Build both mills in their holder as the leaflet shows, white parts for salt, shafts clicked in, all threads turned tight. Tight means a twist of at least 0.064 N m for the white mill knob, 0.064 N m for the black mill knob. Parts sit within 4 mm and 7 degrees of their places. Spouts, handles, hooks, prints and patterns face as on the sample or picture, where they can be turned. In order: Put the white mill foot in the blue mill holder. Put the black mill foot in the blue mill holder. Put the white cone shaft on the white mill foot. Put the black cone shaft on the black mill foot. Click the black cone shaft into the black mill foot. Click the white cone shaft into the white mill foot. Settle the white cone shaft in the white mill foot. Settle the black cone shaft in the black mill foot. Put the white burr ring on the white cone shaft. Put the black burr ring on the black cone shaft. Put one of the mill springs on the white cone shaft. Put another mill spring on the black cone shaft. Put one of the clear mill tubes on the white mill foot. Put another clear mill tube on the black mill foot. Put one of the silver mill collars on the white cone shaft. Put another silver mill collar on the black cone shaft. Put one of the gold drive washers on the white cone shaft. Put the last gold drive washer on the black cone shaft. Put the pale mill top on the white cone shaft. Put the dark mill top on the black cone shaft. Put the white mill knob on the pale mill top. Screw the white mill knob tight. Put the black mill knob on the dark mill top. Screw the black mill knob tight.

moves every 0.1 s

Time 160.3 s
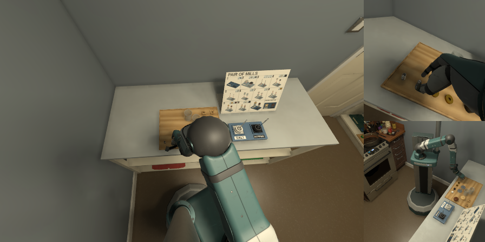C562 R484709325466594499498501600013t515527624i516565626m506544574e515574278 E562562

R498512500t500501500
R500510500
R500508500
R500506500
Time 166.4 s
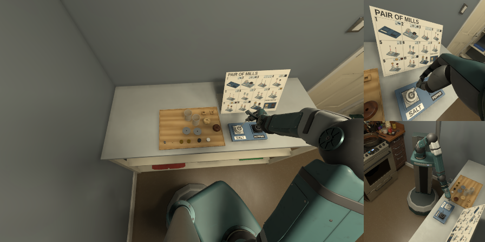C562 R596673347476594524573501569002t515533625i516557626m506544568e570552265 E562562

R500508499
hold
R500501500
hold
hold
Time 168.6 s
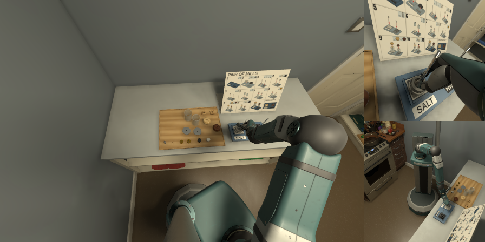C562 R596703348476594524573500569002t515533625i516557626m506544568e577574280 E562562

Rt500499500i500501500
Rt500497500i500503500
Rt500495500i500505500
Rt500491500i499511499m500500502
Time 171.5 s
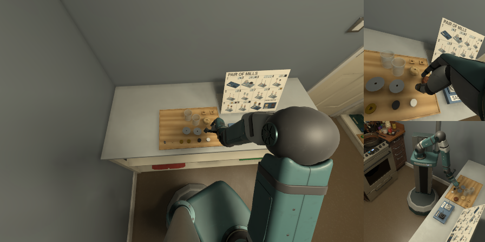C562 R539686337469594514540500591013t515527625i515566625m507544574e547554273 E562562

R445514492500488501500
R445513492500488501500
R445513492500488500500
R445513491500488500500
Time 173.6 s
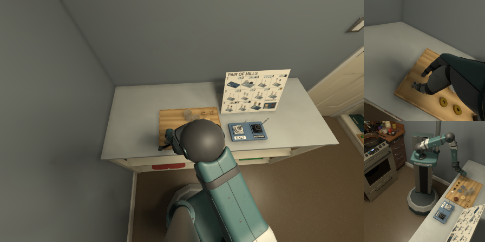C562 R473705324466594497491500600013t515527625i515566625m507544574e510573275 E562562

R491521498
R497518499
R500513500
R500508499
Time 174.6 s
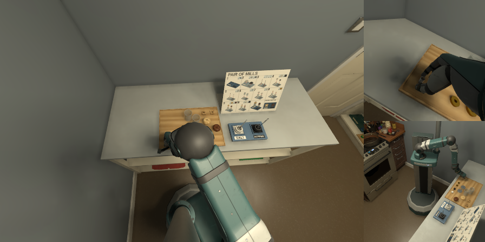C562 R471714324466594496489500599013t515527625i515566625m507544574e507581278 E562562

hold
R501499500t500506500i500495500
Rt500506500i500495500
Rt500505500i501495500
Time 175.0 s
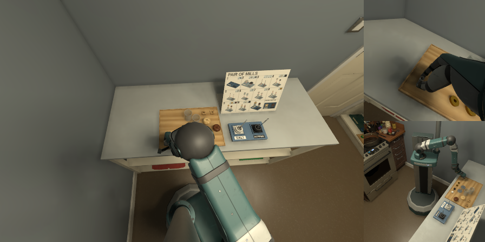C562 R471714324466594496489500599003t515534625i515560626m507544574e507580278 E562562

Rt500505500i501494500
Rt500503499i500497499
Rt501507497i501493497m500500498
Rm500500497
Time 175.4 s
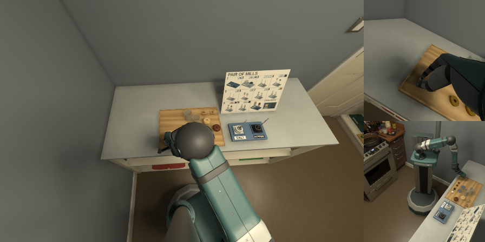C562 R471714324466594496489500599001t515535625i516559625m507544573e507580278 E562562

Rt500509498i501492498
Rt500509498m500500497
R500499500
R500493500m500500497
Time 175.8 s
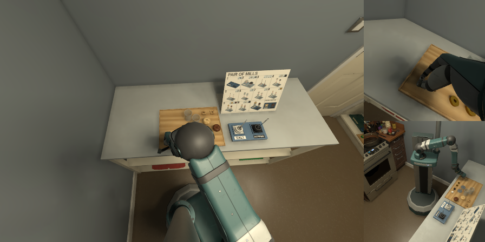C562 R471714324466594496489500599001t515536625i516559626m507544570e507580278 E562562

R503486500
R514478502500503500500t500508498m500500497
R528474504500506500500
R544475506500509500500i501491497m500500497
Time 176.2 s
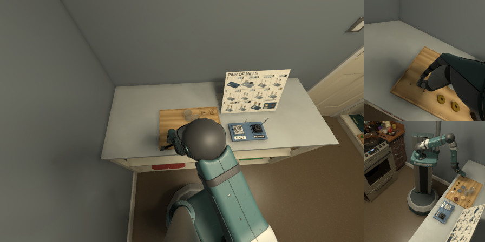C562 R479704325466594498495500600001t515536625i516559626m507544567e512573276 E562562

R555478507500511500500
R560480508500513500500
R561481509500513500500
R562481509500513499500
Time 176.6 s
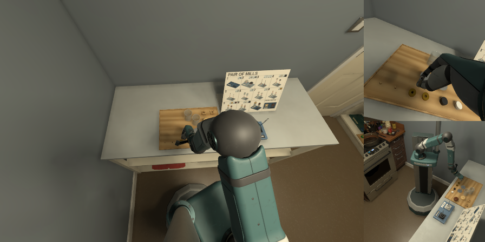C562 R503696329466594505513500599001t515535625i516558626m507544565e526563276 E562562

R562481509500514499500
R563481509499514500500
R563481509499514500500
R563481509500514500500
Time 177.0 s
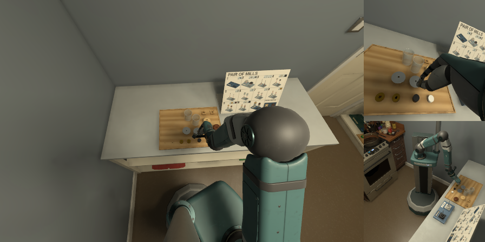C562 R528688333467594511533500594001t515535625i516558626m507544565e540556274 E562562

R563481508500514499500
R563480509500514499500
R563480509500514499500
R563481509500513499500
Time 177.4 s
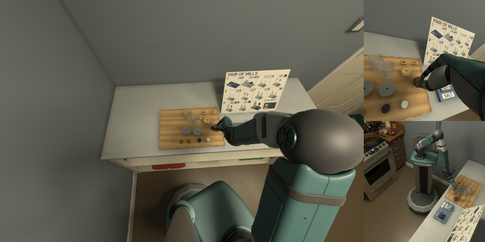C562 R554680338470594517551500586001t515535625i516558626m507544565e553551269 E562562

R563481508500513499500
R563481508500513500500
R563481508500512500500
R563483508500512499500
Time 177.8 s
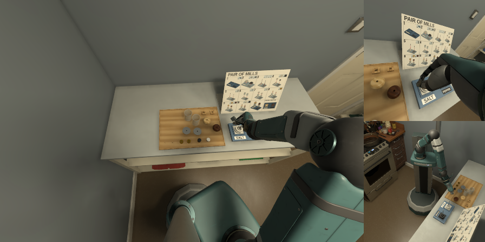C562 R579672342474594522566500575001t515535625i516558626m507544565e562548264 E562562

R564485508500511499500
R565489508500511499500
R565492508500511500500
R564494508500510500500
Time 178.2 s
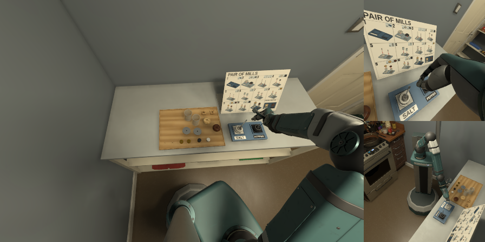C562 R605667347478594526577501564001t515535625i516558626m507544565e572549262 E562562

R562495508500509499500
R553497506501508499500
R542497504501506500500
R528497502500504500500
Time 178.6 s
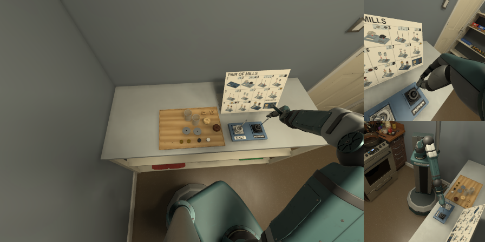C562 R625666350480594528583501555001t515535625i516558626m507544565e580554263 E562562

R515499500
R507500499
R502500499501500499500
hold
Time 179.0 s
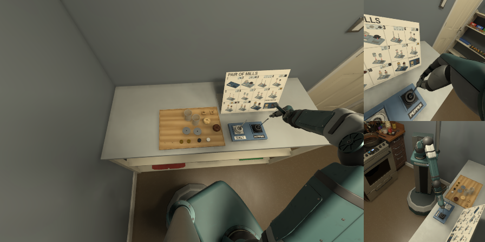C562 R628666350481594529584500555001t515535625i516558626m507544565e582555263 E562562

R500500500
hold
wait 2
R500507500
R500514500
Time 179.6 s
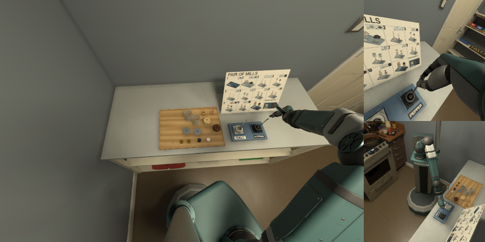C562 R628667350482594529584500555001t515535625i516558626m507544565e582556264 E562562

R501517501
R501516501
R500513500
R500508499
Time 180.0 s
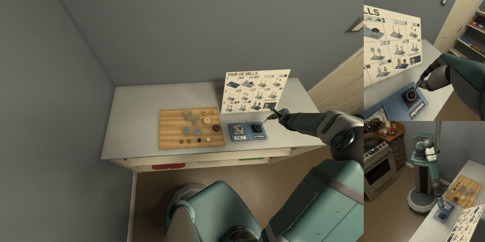C562 R628673350482594529584500555001t515535625i516558626m507544565e584560267 E562562

hold
hold
hold
R500506500
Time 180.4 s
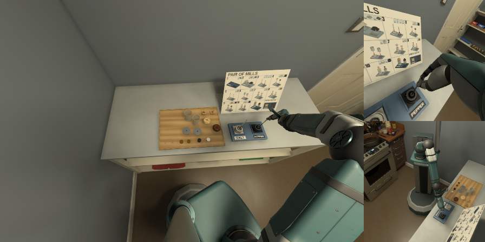C562 R628674350482594529584500555001t515535625i516558626m507544565e584560267 E562562

R500514500499500501500
R500523500
R500529500500500500500
R501532500
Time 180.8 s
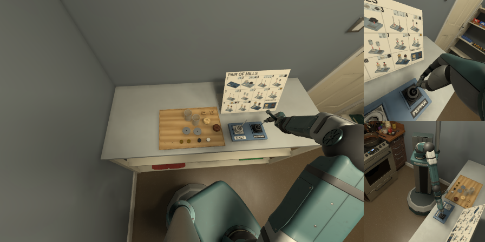C562 R628683350481594528584501555001t515535625i516558626m507544565e586566270 E562562

R501533500
R500533500
R500531500
R500525499
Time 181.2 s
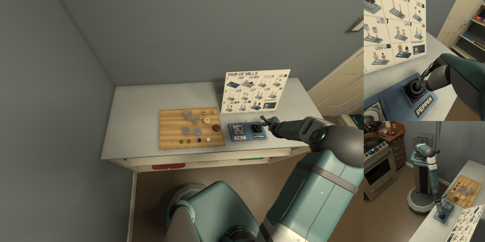C562 R628697350481594528584501555001t515535625i516558626m507544565e589576275 E562562

R500518499
R501511500
R500508500
hold
